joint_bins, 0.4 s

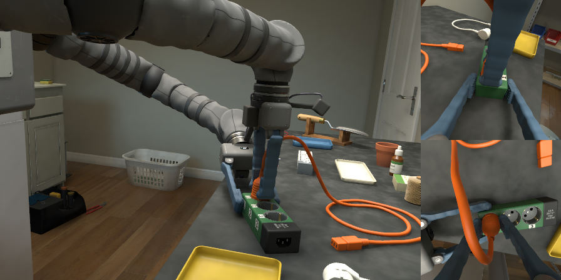R joints 89 -14 -99 49 -115 100 -168, 567 157 61, 0 0 -100, 34 -94 0, 33. L joints 47 59 -69 95 -55 40 -90, 558 168 24, 31 -86 -41, -94 -34 0, 54. Camera 578 -484 284, -17 96 -21, 98 19 6

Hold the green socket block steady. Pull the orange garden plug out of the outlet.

131 129 128 129 129 130 127 47 126 127 129 126 129 128 125 90
